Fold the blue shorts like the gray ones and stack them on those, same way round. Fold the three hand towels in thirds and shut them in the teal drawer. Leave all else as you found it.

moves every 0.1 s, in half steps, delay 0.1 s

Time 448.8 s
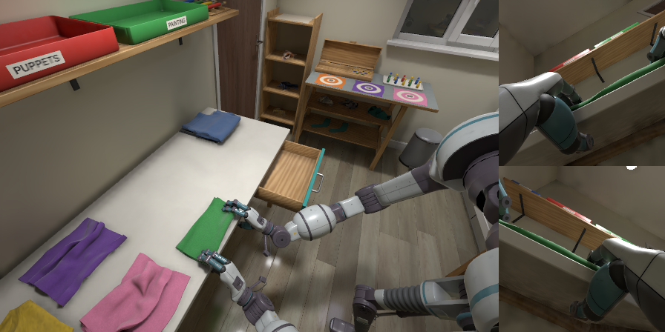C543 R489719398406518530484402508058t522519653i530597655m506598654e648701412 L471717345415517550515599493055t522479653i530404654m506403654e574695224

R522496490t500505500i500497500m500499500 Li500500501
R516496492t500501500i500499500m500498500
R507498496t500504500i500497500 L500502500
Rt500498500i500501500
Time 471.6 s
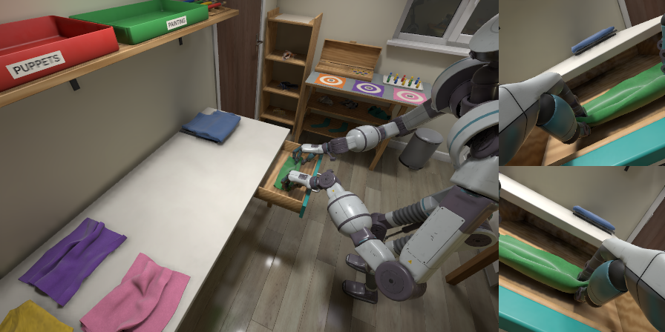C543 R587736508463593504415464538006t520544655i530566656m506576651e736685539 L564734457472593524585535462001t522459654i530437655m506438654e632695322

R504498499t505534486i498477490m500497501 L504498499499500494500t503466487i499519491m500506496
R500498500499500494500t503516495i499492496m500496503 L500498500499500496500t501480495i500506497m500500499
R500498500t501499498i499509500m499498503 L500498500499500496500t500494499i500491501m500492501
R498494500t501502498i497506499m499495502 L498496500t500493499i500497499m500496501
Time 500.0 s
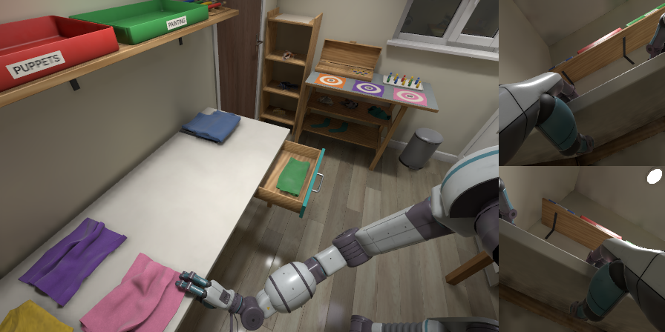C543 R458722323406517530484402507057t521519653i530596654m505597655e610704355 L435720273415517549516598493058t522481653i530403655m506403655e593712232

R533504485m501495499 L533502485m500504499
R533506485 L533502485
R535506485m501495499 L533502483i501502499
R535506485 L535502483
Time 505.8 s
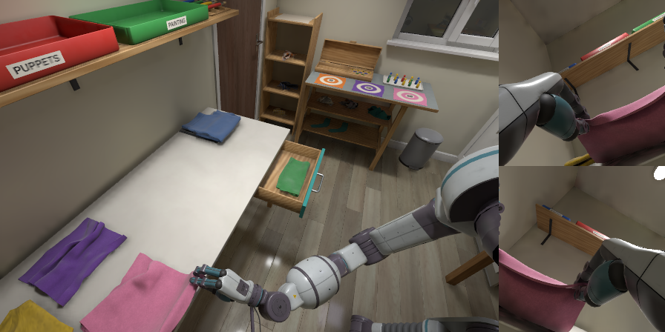C543 R470690319408527529475404511000t522545654i531563655m507565655e626708358 L448688268417527548524596489005t522452654i531434656m506420651e605710206

R485414520497498495500e479494507 L484414519498500492500
R485414522496500493500e464484530 L487416520497500495500m500501500
R487416520498500492500e460482531 L487416522497500495500
R491420523499500494500e467484523 L490418525497500495500
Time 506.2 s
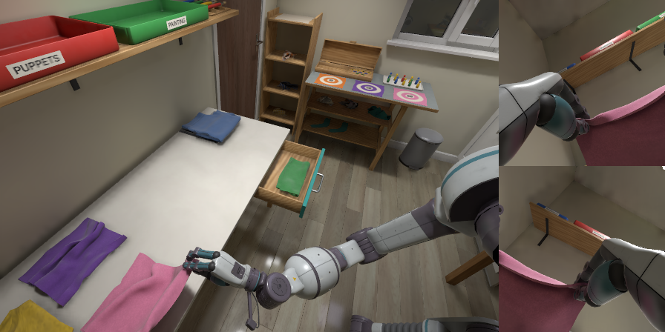C543 R466670324410533528470406513000t522545654i531563655m507564655e619705362 L444668273418532547530595487005t522452654i531434656m506420651e590703189

R494422524497500495500e471488518 L494420526497500495500t505461482
R498418532e470484526 L497418530499500496500
R499418535499500496500e469480533 L499418535499500496500
R501418543499500494500e472482528 L501418543497500497500e415456468
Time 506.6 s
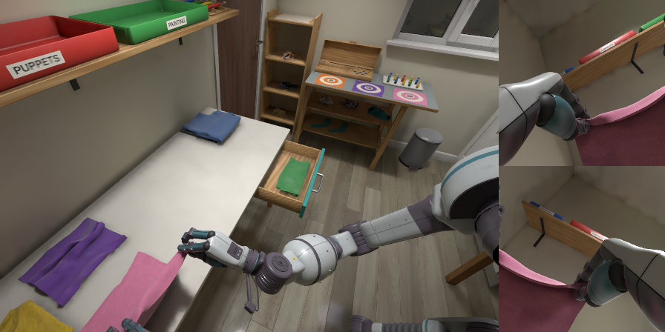C543 R465655328411536527467407514000t522545654i531563655m507564655e615703365 L443654278419536547533593486004t522452654i531434656m506421651e578698181

R504418547e473482525 L504418547497500497500
R508424549499500496500e476478537 L508420547499500494500
R511422551499500496500e474470550 L511420551499502494500
R516424554497500495500e475466556 L513424552497502497500
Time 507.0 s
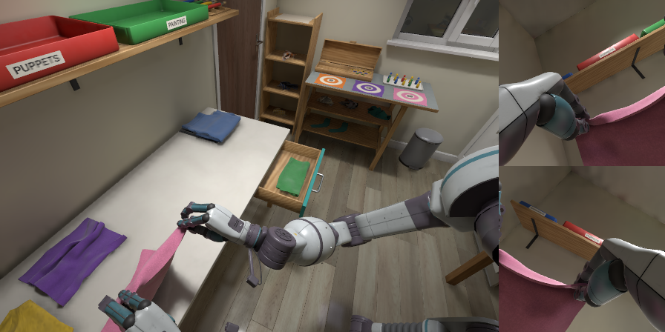C543 R466639338412539527464408515000t522545654i531563655m507564655e609699372 L444637287420539546536592485004t522452654i531434656m506421651e561689177

R520430553e479466557 L518430553497500497500
R523432558e488466559 L525430558
R530432560e499464562 L530428562
R538432569 L538430569
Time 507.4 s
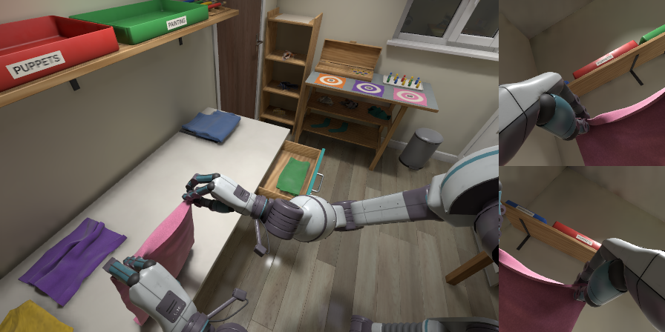C543 R469624349413541526462409517000t522545654i531563655m507564655e605692384 L447622298421542546539591483004t522452654i531434656m506421651e546683182

R545434573 L545434573500502502500
R547450573500500500500e532466570 L550448574
R546460569500500502500e542468568 L548460568500500502500
R544478561 L544476561500500502500
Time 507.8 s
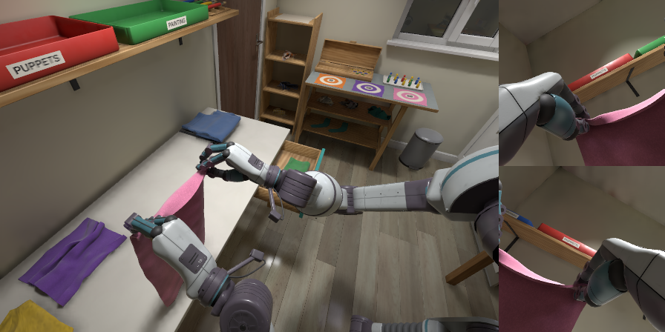C543 R479610366413541526462409517000t522545654i531563655m507564655e612683401 L457608315421541546538591483004t522452654i531434656m506421651e534684201

R542490553502500501500 L543490555
R543498547502500501500 L543496549500500502500e504518557
R542498545501500504500 L544498544e509518551
R544498542 L543498541501500504500e510516547
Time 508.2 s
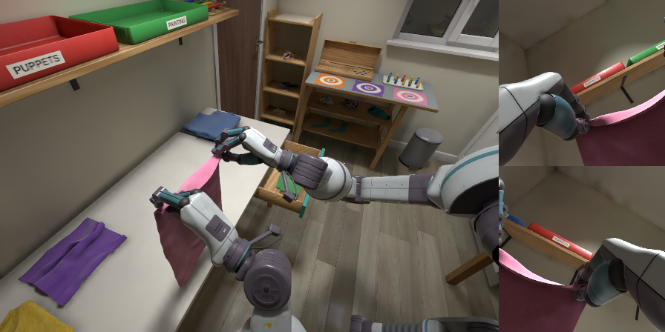C543 R487608376412540527463408515000t522545654i531563655m507564655e621681408 L465606325421540546537592484004t522452654i531434656m506421651e534686211

R543500539 L545500538e513518544
R544500534500502502500 L544500534500500502500e515518542
R543500530 L543498530500500502500e516516539
R530502519502500501500 L530502519e510512524
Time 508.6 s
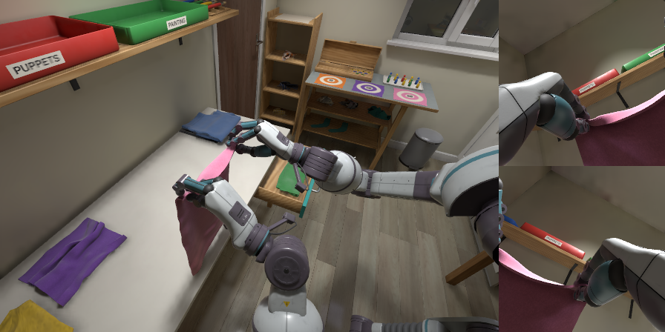C543 R498607385412538527465408515000t522545654i531563655m507564655e638678414 L476606334420538547535592485004t522452654i531434656m506421651e538691223

R512500507
hold
hold
hold
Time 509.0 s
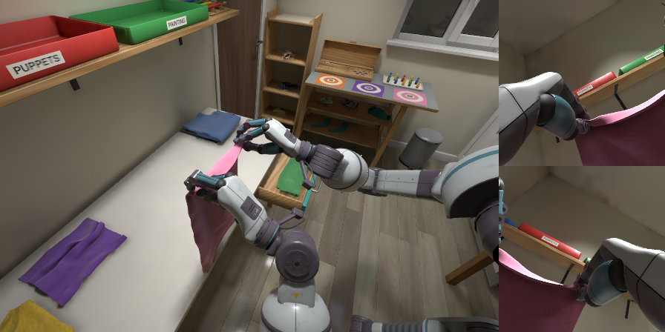C543 R500607386411537527465407514000t522545654i531563655m507564655e640677415 L478606335420538546535593485004t522452654i531434656m506421651e538691224

hold
R502500501 L502498501
R503500503
hold
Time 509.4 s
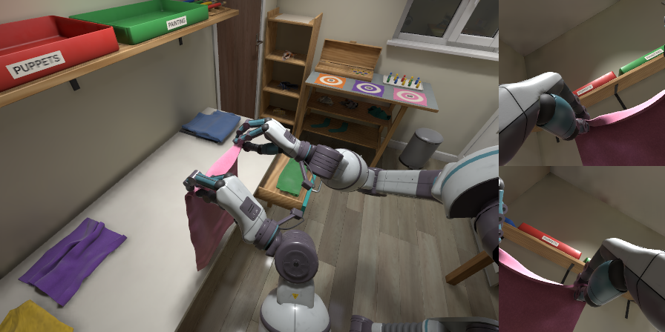C543 R500607386411537527465407515000t522545654i531563655m507564655e640677415 L478606335420538546534593485004t522452654i531434656m506421651e538691224

L500500500
hold
hold
hold
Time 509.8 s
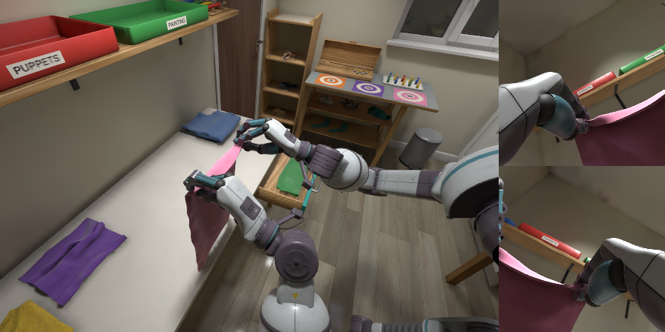C543 R501607387411537527465407514000t522545654i531563655m507564655e641677415 L478606335420538546535593485004t522452654i531434656m506421651e538691224

hold
hold
hold
hold
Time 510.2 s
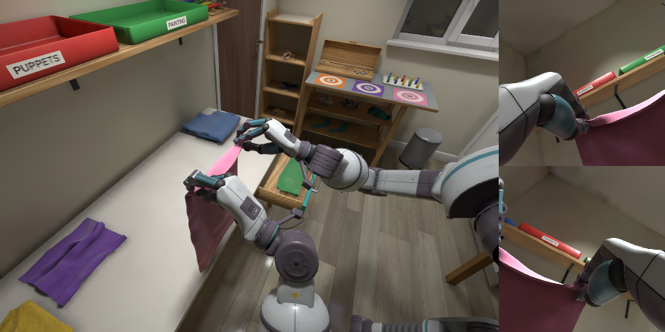C543 R501607387411537527465407514000t522545654i531563655m507564655e641677415 L478606335420538546535593485004t522452654i531434656m506421651e538691224

hold
hold
hold
hold
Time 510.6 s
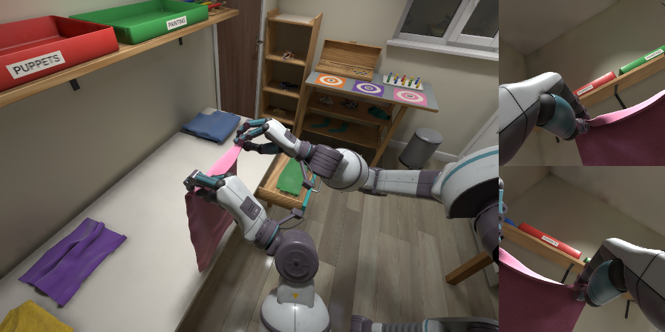C543 R501607387411537527465407514000t522545654i531563655m507564655e641677415 L478606335420538546534593485004t522452654i531434656m506421651e538691224

hold
hold
hold
hold
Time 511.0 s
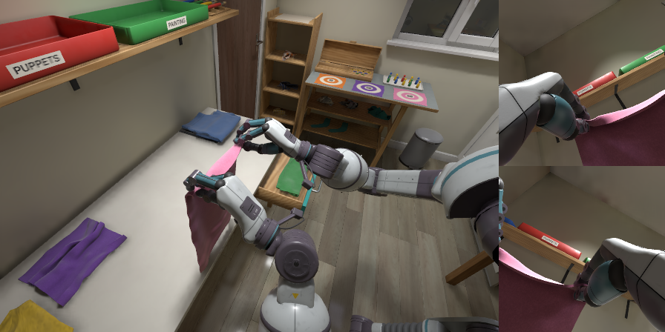C543 R501607387411537527465407514000t522545654i531563655m507564655e641677415 L478606335420538546535593485004t522452654i531434656m506421651e538691224

hold
hold
hold
hold
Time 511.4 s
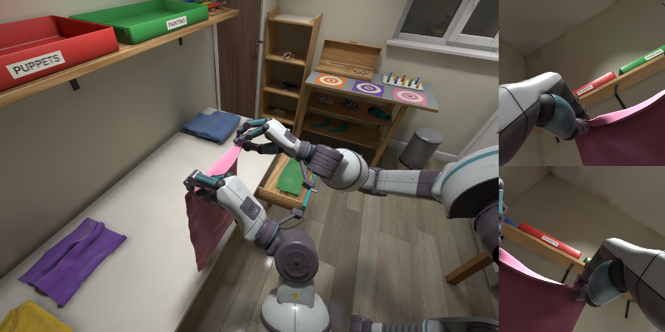C543 R501607387411537527465407514000t522545654i531563655m507564655e641677415 L478606335420538546535593485004t522452654i531434656m506421651e538691224

hold
hold
hold
hold
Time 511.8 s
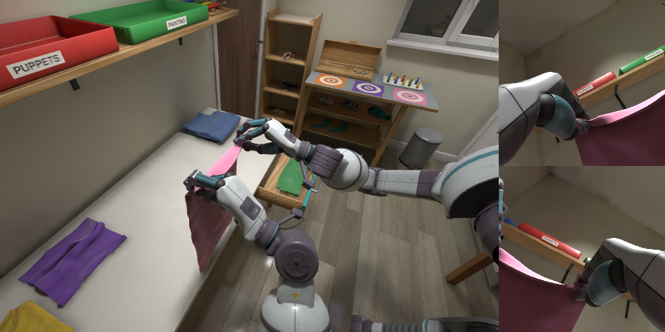C543 R501607387411537527465407514000t522545654i531563655m507564655e641677415 L478606335420538546535593485004t522452654i531434656m506421651e538691224

hold
hold
hold
hold
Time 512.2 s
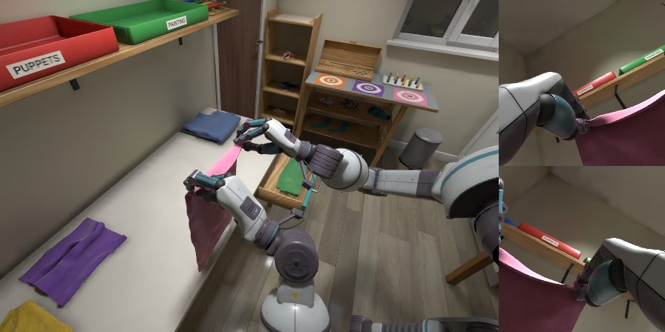C543 R501607387411537527465407514000t522545654i531563655m507564655e641677415 L478606335420538546535593485004t522452654i531434656m506421651e538691224

hold
hold
hold
hold
hold
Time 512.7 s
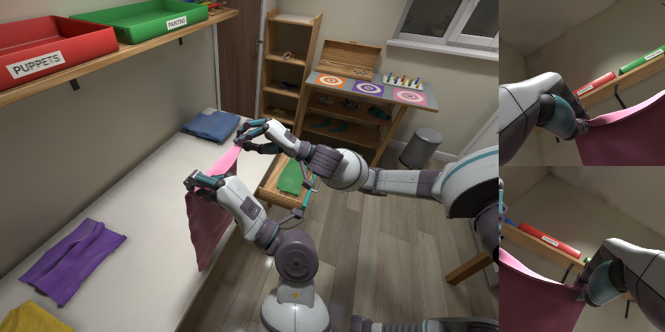C543 R501607387411537527465407514000t522545654i531563655m507564655e641677415 L478606335420538546535593485004t522452654i531434656m506421651e538691224

hold
hold
R515504494 L515504494
R530508486499500502500 L530510488500500502500
R535510483e532512490 L535512485
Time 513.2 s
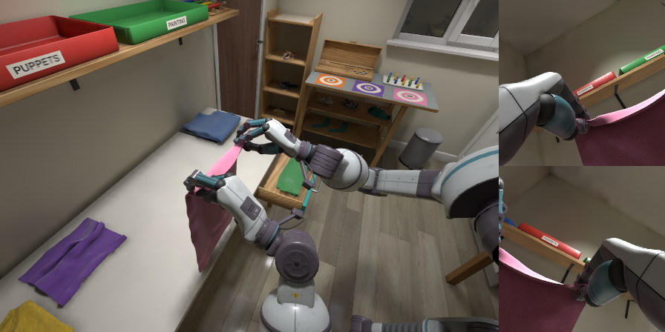C543 R502608386411537527465407515000t522545654i531563655m507564655e643678414 L480606335420538547535593485004t522452654i531434656m506421651e540693223

R531510486500500502500e529510493 L531514486502500501500
R522512490e526510489 L522516490
R515520492500502502500e523514484 L513522495500500500500
R509520496e523514484 L509518496500500502500
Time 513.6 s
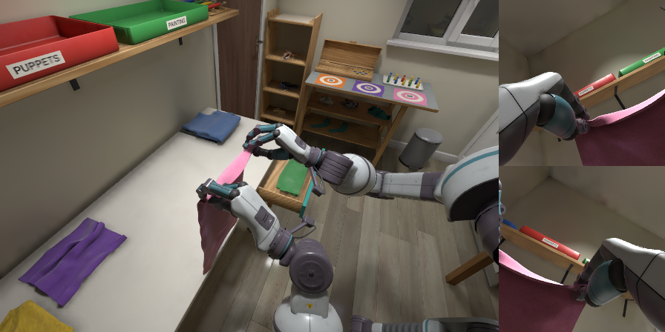C543 R508610383411536527467407515000t522545654i531563655m507564655e649681412 L486609332419536547533593486004t522452654i531434656m506421651e546696220

R505526497 L508528498
R504528499 L506528499500500502500
R504530499500500502500 L502530500e524510481
R502530500 L502530500500500502500e522508482
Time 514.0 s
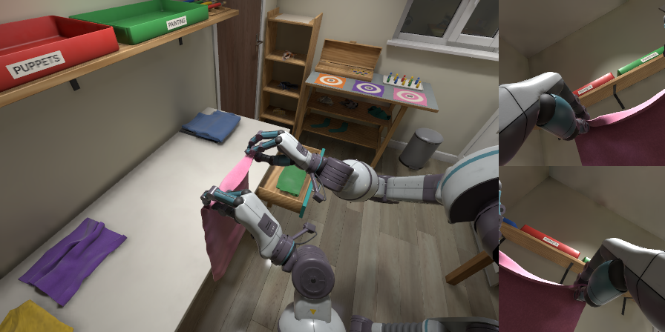C543 R509615382411535528468406515000t522545654i531563655m507564655e652683409 L487614332419535547532594486004t522452654i531434656m506421651e550698218

R500526500 L500526500
R491518504500500498500 L490518502500500498500
R482512509499500496500 L479512507497500495500
R467510515496500493500 L467510515496500493500
